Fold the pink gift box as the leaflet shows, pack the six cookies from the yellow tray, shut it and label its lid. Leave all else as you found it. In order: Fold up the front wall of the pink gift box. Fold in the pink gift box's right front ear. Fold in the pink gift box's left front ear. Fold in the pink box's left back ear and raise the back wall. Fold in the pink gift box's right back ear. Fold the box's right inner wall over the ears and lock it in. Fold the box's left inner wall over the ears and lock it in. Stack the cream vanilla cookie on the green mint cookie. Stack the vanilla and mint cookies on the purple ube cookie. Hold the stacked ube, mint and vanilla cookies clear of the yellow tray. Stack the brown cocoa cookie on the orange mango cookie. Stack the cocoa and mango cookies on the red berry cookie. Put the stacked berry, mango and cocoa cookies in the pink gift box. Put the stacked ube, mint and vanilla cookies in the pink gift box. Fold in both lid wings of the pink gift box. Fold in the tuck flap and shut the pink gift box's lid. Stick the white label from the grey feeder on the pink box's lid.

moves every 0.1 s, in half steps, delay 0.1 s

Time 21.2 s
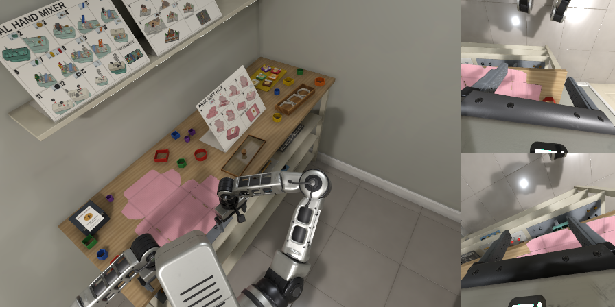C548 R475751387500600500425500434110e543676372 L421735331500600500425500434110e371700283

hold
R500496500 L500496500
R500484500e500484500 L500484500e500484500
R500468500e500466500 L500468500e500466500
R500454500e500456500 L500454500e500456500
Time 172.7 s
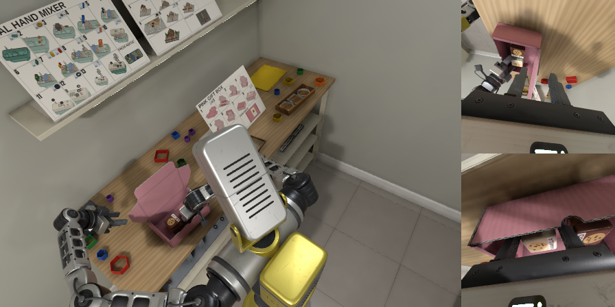C548 R425773413470591527433500426070e503727435 L369734387540580545426500567041e386694302

R504398509500486500500
R508422517501474498500
R510448524501466498496
R511464528501462498500
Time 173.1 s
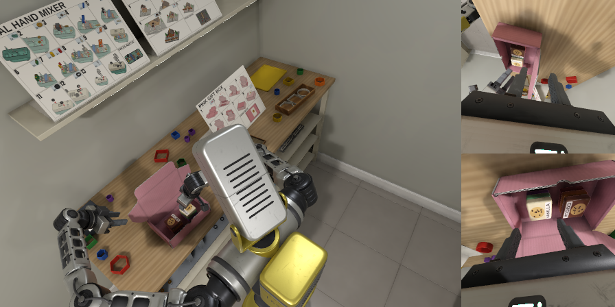C548 R426754415467591523444500417070e504718441 L369734387540580545426500567041e386694302

R511470528500462500500
R511472528500462500500
R511472528501462498495
R511472528501460498500
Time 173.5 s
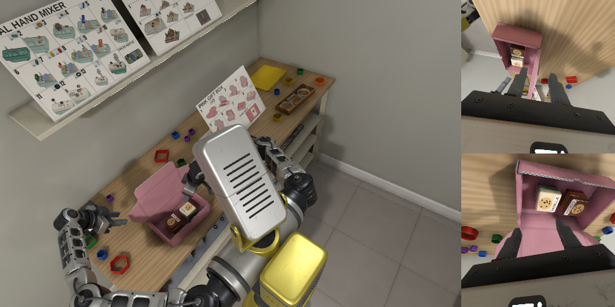C548 R429748422462592513470501405061e512713446 L369734387540580545426500567041e386694302

R511472526499460498497
R511470526500462500500
R509470525500462500497
R511472528501462498500
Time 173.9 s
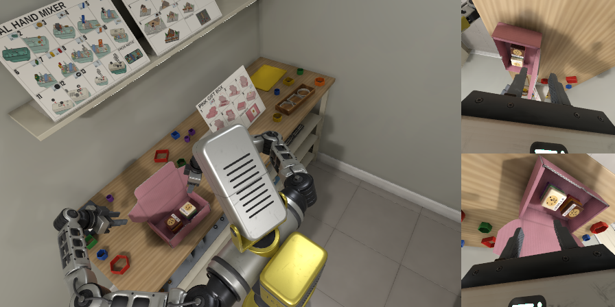C548 R431741427460592501498501400055e518709449 L369734387540580545426500567041e386694302

R511472528501460498500
R511472528500460500500
R511472528501462498495
R511472526501462498500
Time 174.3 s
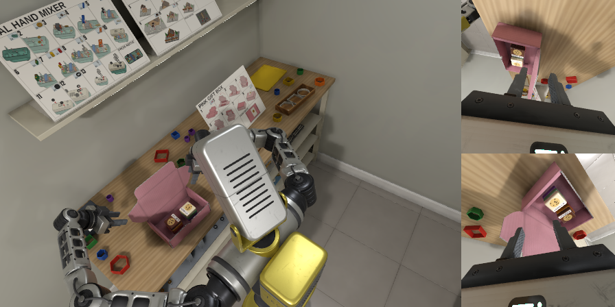C548 R433735433463592490527501404050e522706450 L369734387540580545426500567041e386694302

R511470526500460500497
R511472528500460500500
R511472528501462498497
R506472531501462498500
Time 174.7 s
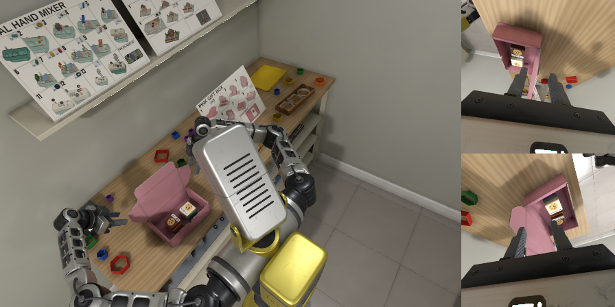C548 R436729439468592480554500416044e522703451 L369734387540580545426500567041e386694302

R497476539501462498497
R470490554500470500500
R449502565500480500500
R460506545
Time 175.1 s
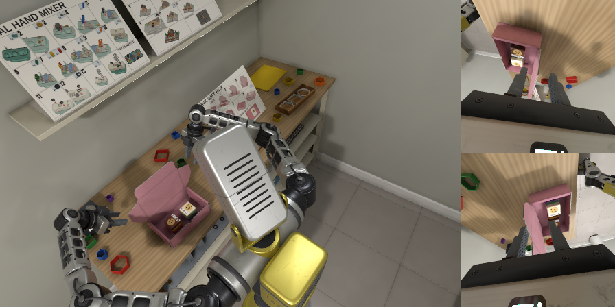C548 R432725449474592472573499431041e515699449 L370734387540580545426500567041e386694302

hold
R499502502
hold
hold
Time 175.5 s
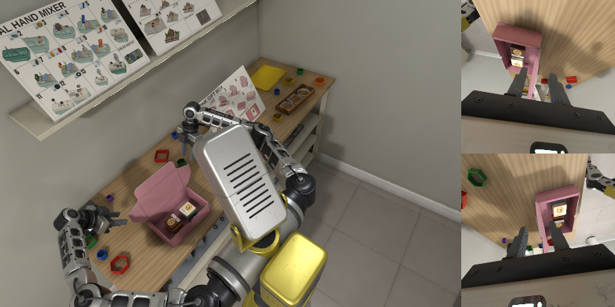C548 R429726453475593472574500433041e508697447 L370734387540580545426500567041e386694302

hold
hold
R489540487502502501500e506516500 L518534517
R480576474502506501493e506532500 L534566534501498502493e504522507
R483568479 L531560531
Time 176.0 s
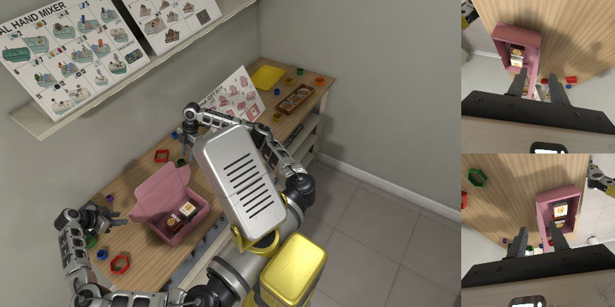C548 R428729451474593473574500432041e508698447 L371736388540580545426500567041e386695302

R491534489 L516530517
R495512495501500502500
R499504498 L502504501
hold
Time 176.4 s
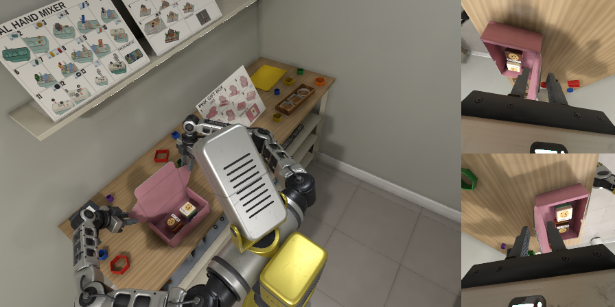C548 R425739448473593474572501431034e509703447 L375745393539580546425499567034e387698304

R500500500500500500480 L500500500500500500480
R500500500
hold
hold
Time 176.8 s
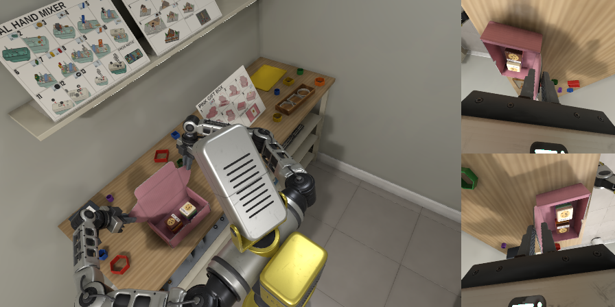C548 R425739448473593474572502431014e509703447 L375745393539580546425499567014e387698304

R500500500500502500486 L500500500500498500486
R504500495500514500500 L504500495500486500500
R507500491500528500500 L508500492500472500500
R510500488500536500500 L513500491500464500500
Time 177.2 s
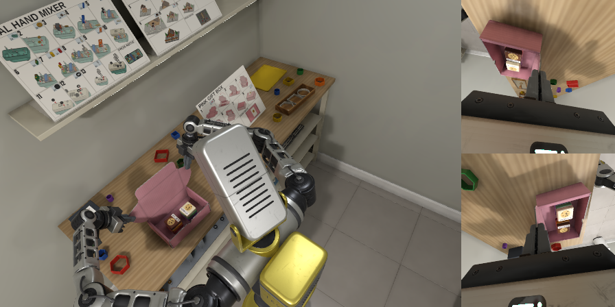C548 R425739448472593475569502428002e510703447 L375745393537580547423499564002e386698302

R510500488499538502500 L513502491502462501500
R508500486499536502500 L515502492502462501500
R508500486499536502500 L515502492502464501500e501482459
R506500485499536502500 L514502494502464501500
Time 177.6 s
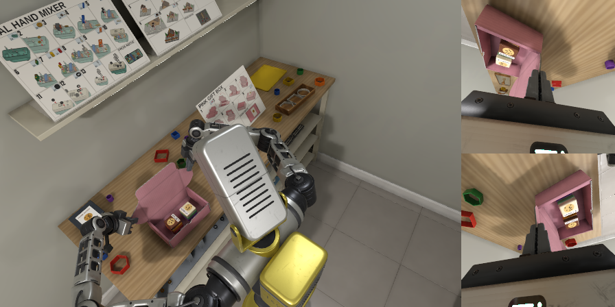C548 R428739445465592484548502412002e516705449 L378745391522579557408497540002e386697291

R506500485501538502500 L516502494502464501500
R506500485501538502500 L518502495502462501500
R507502483501536504500 L518502495502462501500
R505502483501536504500e510496503 L518504497504464501500
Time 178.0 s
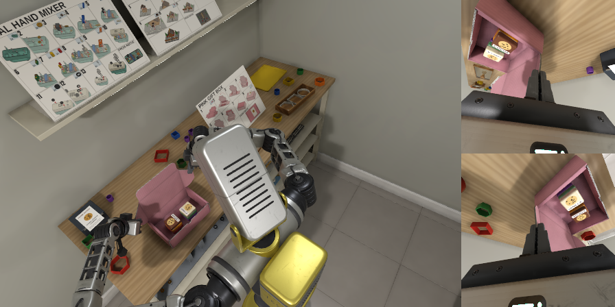C548 R429739442460592495522504403002e521706450 L382745390505578562401496514002e387693284

R503502482501536504500 L517504499504464501500
R503502482500536506500 L517504499504464501500
R503502482500536506500 L519506499506464502500
R503502482500534506500 L518506501506464502500
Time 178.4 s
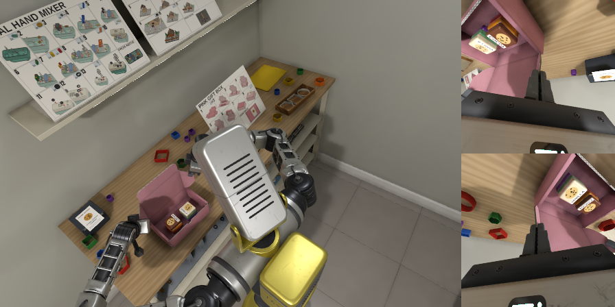C548 R430739439457590507495506400002e522707450 L385746389487576564401494487002e387693283

R500504484500534508500 L518506503506464502500
R500504484502536509500 L516506502508464502500
R501504482502536509500 L516508502508464502500e497516532
R499504481501534511500 L515508504508466500500
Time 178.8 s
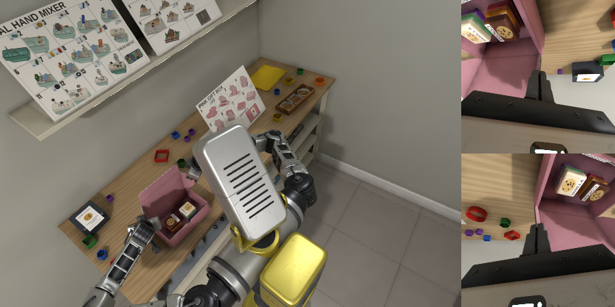C548 R430740435455587520469506405002e521709449 L389747389468572562408494460002e386697286

R499506483499534510500 L515508504510466501500
R499504483499534510500 L515508504510464501500
R499506483501534513500 L515508506510464501500
R499506483501532513500 L515508506512466501500
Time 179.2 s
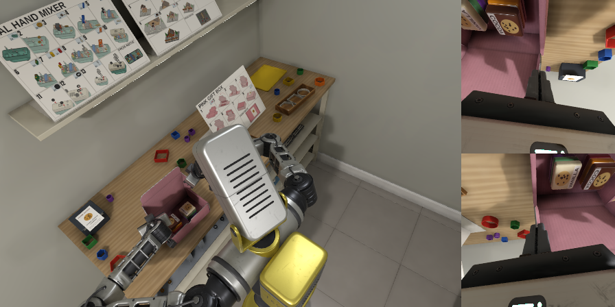C548 R430741431455583533445503416002e517711448 L393748390452566557422497438002e386701295

R500508484502528515500 L513510504513470504500
R507516483511516520500 L513516497517482513500e508526529
R516522482520506524500 L513522491521492522500
R520526481522500525500 L514526487522498525500
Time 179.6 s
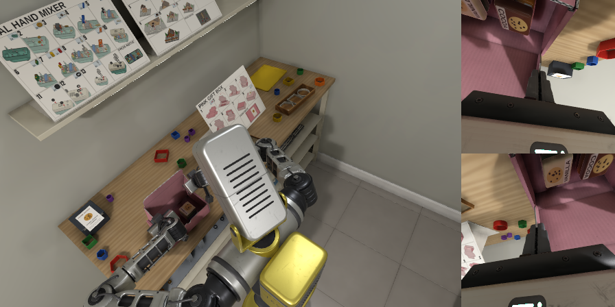C548 R431743428453576545430499429002e514716445 L396750391437557553436502423002e388708304

R519528483522500525500e524526496 L511528489522500525500
R516530486524500525500 L509528490524500527500
R514528487522500525500 L508528492522500527500
R508518492512500516500 L505518495512500516500
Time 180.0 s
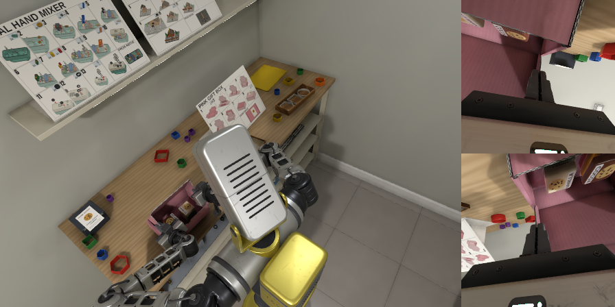C548 R435749424440556557430498429002e519722444 L398755388428533561436503423002e391717304

hold
R501500498
hold
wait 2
R502498499497498497518
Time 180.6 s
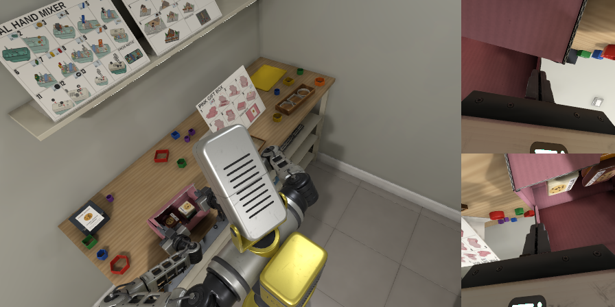C548 R436751423436548560430497429002e520725443 L399757388426524563436504423002e392720304

R510486494489496487500
R517474490482494476500
R522468488479492471500
R522468489477490471500
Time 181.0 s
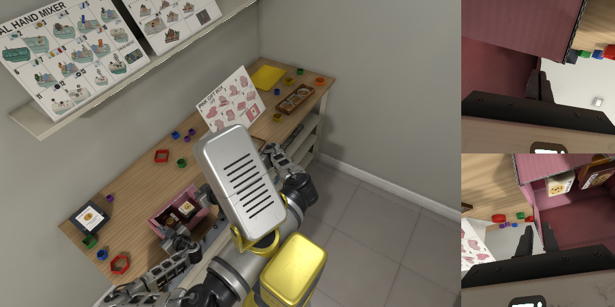C548 R438748422441560553432499426020e520722444 L399757388426524563436504423002e392720304

R521470493478484473500
R520472495477478477504e528458520
R519472497477476479500 L500502500500498500500
R519472497476476481503
